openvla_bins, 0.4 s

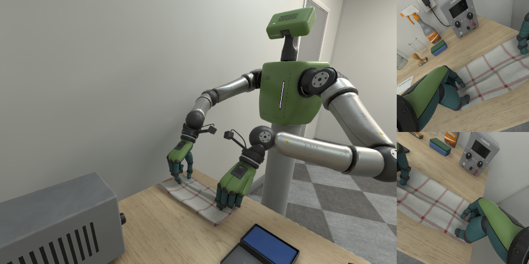R -53 169 688, 11 97 24, -69 24 -68, 17, tips 15 24 125, 16 68 125, 6 44 75, -10 40 66, -21 39 60. L 80 213 561, -10 90 42, 70 -23 68, 10, tips 15 -29 123, 15 -65 125, 7 -43 74, -10 -40 66, -21 -39 59. Camera 1295, 0 -95 -32

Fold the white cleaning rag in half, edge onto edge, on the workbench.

126 129 127 128 128 128 91 127 121 128 128 136 129 128 128 128 128 128 128 128 128 128 126 129 126 128 128 128 86 128 135 128 128 120 128 128 128 128 128 128 128 128 128 128
